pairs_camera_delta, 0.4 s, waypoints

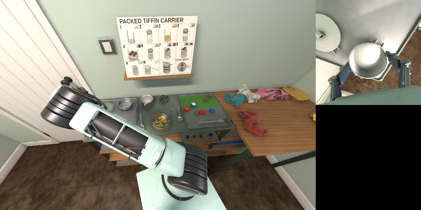R -430 131 756, 1 67 74, 71 52 -48, 114. Base. Head -20 48. Camera 688, 0 -67 -74

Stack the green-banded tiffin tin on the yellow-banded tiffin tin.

position x=+3 y=-7 z=-7 rotation rx=+0.1 ry=+0.0 rz=+0.1 grip=-10
